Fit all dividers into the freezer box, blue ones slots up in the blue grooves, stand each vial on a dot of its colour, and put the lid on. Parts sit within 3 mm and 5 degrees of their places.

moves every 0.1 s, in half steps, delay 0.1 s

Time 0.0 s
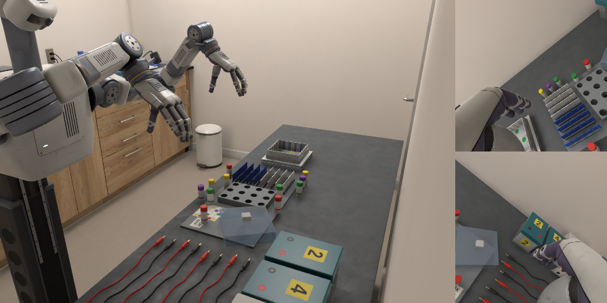C522 R462577472500600500589500455096t515488623i521606624m504606625r487607622l472604602e412539405 L498575574500600500411500545096t515512623i521394624m504394625r487393622l472396602e431582625

hold
Lm500502500
Li498500500m500519499r500511501l500502501
Li496500500m500544485r500542494l502524507
Li495500500m502556462r502564467l506554496
Lm502542456r503552448l507562468
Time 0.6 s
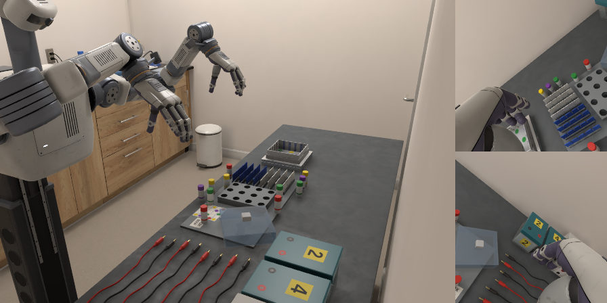C522 R462577472500600500589500455096t515488623i521606624m504606625r487607622l472604602e412539405 L498575574500600500411500545087t515512623i518395624m504426618r487421620l473410608e431582625

Li498500500m502519468r502523454l504539454
Lr501504475l502512462
Lm500501493
Lm500500495r500501497
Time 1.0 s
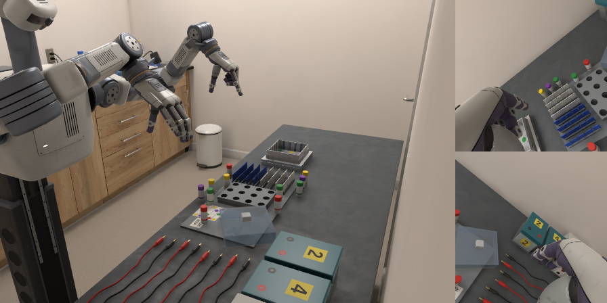C522 R462577472500600500589500455096t515488623i521606624m504606625r487607622l472604602e412539405 L498575574500600500411500545072t515512623i516395624m506456579r490460569l478461563e431582625

R500496500 L500496500r500500498l500500498
R500484500e500484500 L500484500e500484500
R500466500e500466500 L500466500e500466500
R500450500e500450500 L500448500e500450500
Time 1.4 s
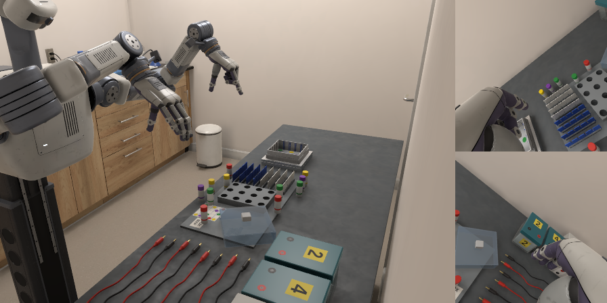C522 R462575472500600500589500455096t515488623i521606624m504606625r487607622l472604602e412538405 L499573574500600500411500545072t515512623i516395624m506456574r490460566l478461560e431581625

R498440501e498444501 L498438501e502442499
R500440500e498446501 L500442500e502444499
R500448500e500450500 L500448500e502450499
R500452500e500452500 L500452500e500452500
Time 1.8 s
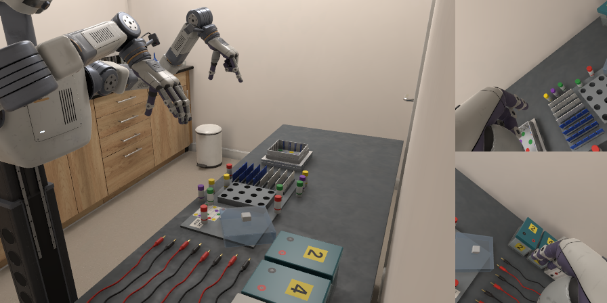C522 R462564472500600500589500455096t515488623i521606624m504606625r487607622l472604602e412528405 L498562574500600500411500545072t515512623i516395624m506456574r490460566l478461560e432571625

R500454500e500452500 L500454500e500452500
R500454500e500454500 L500454500e498454501
R500458500e500456500 L500458500e498456501
R500466500e502462499 L500468500e496464501
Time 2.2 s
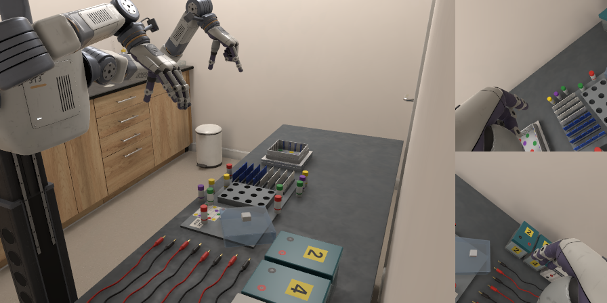C522 R462555472500600500589500455096t515488623i521606624m504606625r487607622l472604602e412519405 L498553574500600500411500545072t515512623i516395624m506456574r490460566l478461560e432562625

Re502476499 L500482500
hold
hold
hold
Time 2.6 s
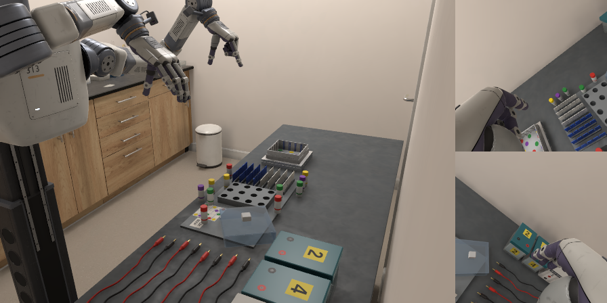C522 R462552472500600500589500455096t515488623i521606624m504606625r487607622l472604602e413514405 L498550574500600500411500545072t515512623i516395624m506456574r490460566l478461560e431557625

hold
hold
L500500500 B500503500
B500513500
B500527500
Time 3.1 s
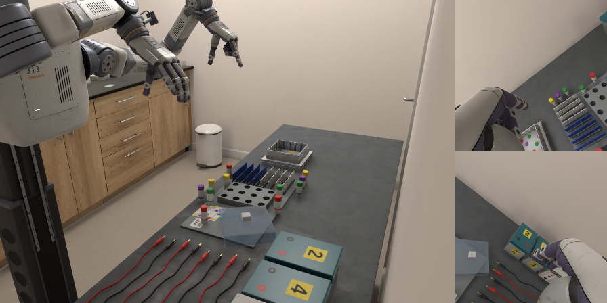C522 R462552472500600500589500455096t515488623i521606624m504606625r487607622l472604602e413514405 L498550574500600500411500545072t515512623i516395624m506456574r490460566l478461560e431557625

B501542499
B501554499
B500561499
B500561500
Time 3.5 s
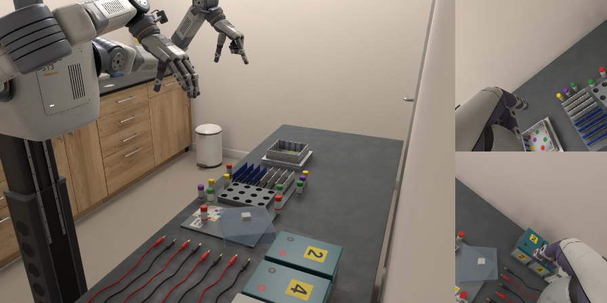C522 R469552485500600500589500455096t515488623i521606624m504606625r487607622l472604602e420514418 L505550587500600501411500545072t515512623i516395624m506456574r490460566l478461560e439557639

B501557500
R496498493 B500549500
B500537499
B500522499
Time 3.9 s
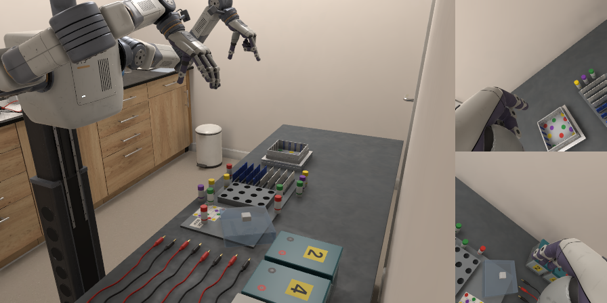C522 R480552508500600500589500455096t515488623i521606624m504606625r487607622l472604602e430514440 L517551610500600500411500546072t515512623i516395624m506456574r490460566l478461560e450557660

hold
hold
hold
hold
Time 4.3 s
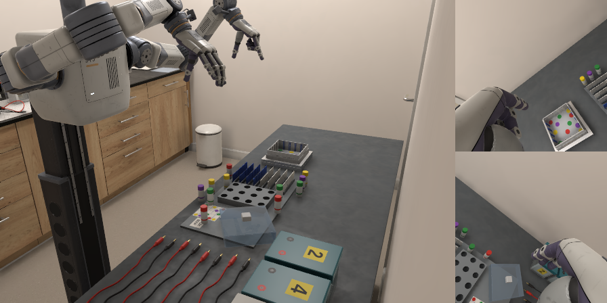C522 R483552513500600500589500454096t515488623i521606624m504606625r487607622l472604602e433514445 L520551614500600500411500546072t515512623i516395624m506456574r490460566l478461560e452557665

hold
hold
R495500491e486486487 B500500500
R483500467e470474473
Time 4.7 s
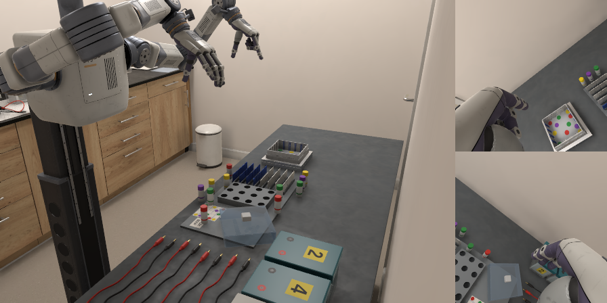C522 R483552512500600500589500454096t515488623i521606624m504606625r487607622l472604602e433514445 L519550614500600500411500546072t515512623i516395624m506456574r490460566l478461560e452557665

R466498437e450480447
R454498415
R448498402
R446500395
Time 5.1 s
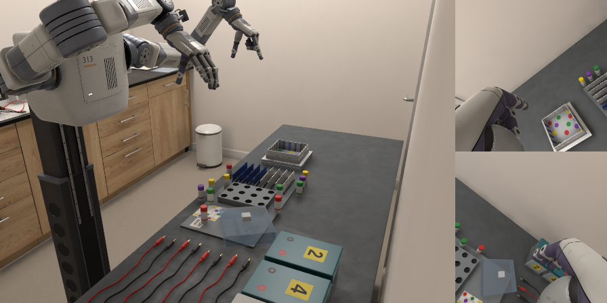C522 R477552502500600500589500454096t515488623i521606624m504606625r487607622l472604602e425511436 L519550613500600500411500546072t515512623i516395624m506456574r490460566l478461560e452557664

R443500391
R440500390
R440500388
R440500390
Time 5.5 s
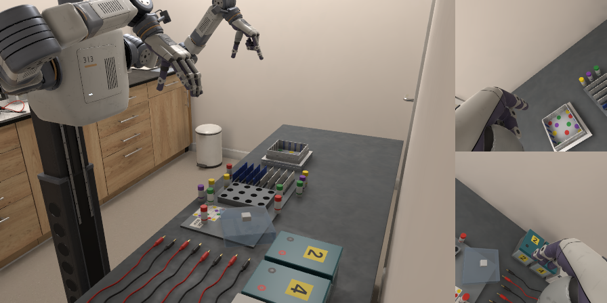C522 R467552482500600500589500454096t515488623i521606624m504606625r487607622l472604602e407516419 L519550613500600500411500546072t515512623i516395624m506456574r490460566l478461560e452557665

R443500391
R442498389
R440500390
R440500390
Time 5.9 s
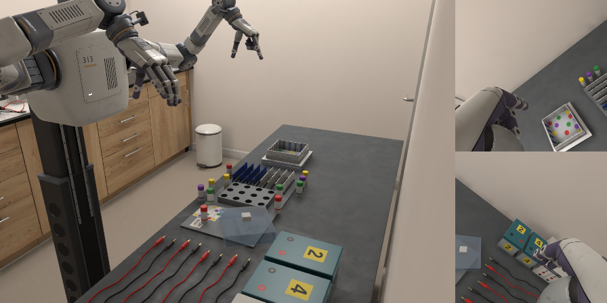C522 R456552461500600500589500454096t515488623i521606624m504606625r487607622l472604602e383523408 L519550613500600500411500546072t515512623i516395624m506456574r490460566l478461560e452557665

R440500390
R440500388
R440500388
R442498389
